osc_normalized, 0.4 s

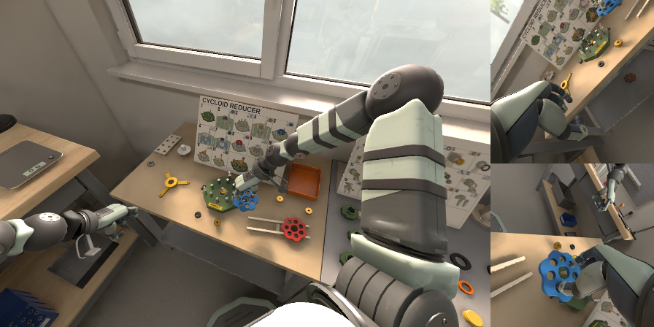R 442 -173 100, 0 0 -100, 23 97 0, 19, tips 13 17 104, 13 60 105, 5 37 53, -9 35 48. L 470 188 127, -1 0 -100, -72 69 1, 18, tips 13 -18 91, 14 -61 92, 5 -36 62, -8 -34 55. Base. Head -24 47. Camera 126 -31 649, 62 -28 -74, -41 -91 0

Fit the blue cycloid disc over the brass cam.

[0.499, 0.227, -0.001, 0.001, -0.007, 0.141, 0.91, 0.000, 0.000, 0.000, 0.000, 0.000, 0.000, 0.000, 0.000, 0.000, 0.000, 0.000, 0.000, -0.053, 0.227, -0.026, -0.010, -0.009, -0.043, 0.56, 0.000, 0.000, 0.000, 0.000, 0.000, 0.000, 0.000, 0.000, 0.000, 0.000, 0.000, 0.000, 0.000, 0.000, 0.000, 0.000, 0.000]
